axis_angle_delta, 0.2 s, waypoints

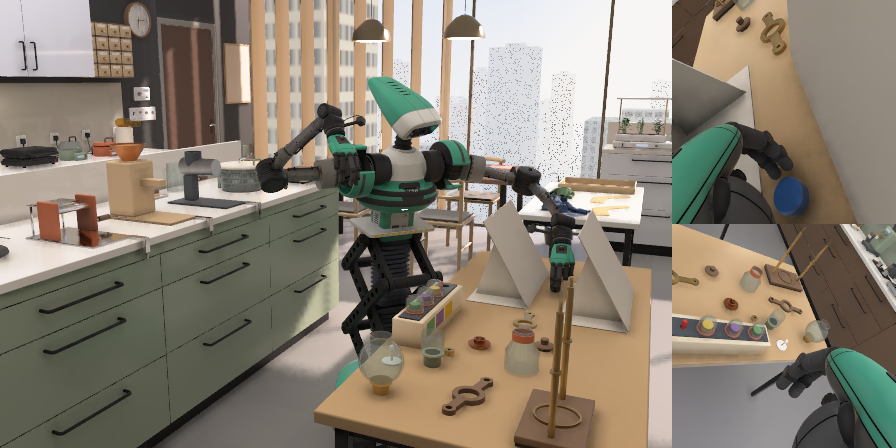R 364 -377 1176, -1 0 -100, 100 -1 -1, 64, tips 15 7 124, 24 86 126, 7 86 125, -10 41 66, -22 39 59. L 559 299 803, 1 1 -100, -74 67 0, 50, tips 15 -14 124, 24 -79 125, 7 -79 125, -10 -40 66, -22 -39 59. Base. Camera 2150 -1234 1470, -89 41 -21, 42 91 0

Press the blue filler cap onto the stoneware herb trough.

right position: 0.0 0.0 0.0; gripper: 6.4; thumb: 0.0 0.0 0.0; index: 0.0 0.1 0.0; middle: 0.0 0.0 0.0; ring: 0.0 0.0 0.0; little: 0.1 0.1 0.0
left position: 0.0 0.0 0.0; gripper: 4.0; thumb: 0.0 -0.6 0.0; index: 0.0 0.5 0.0; middle: 0.0 0.5 0.0; ring: 0.0 0.0 0.1; little: 0.0 0.0 -0.1
base: 0.0 0.0 0.0
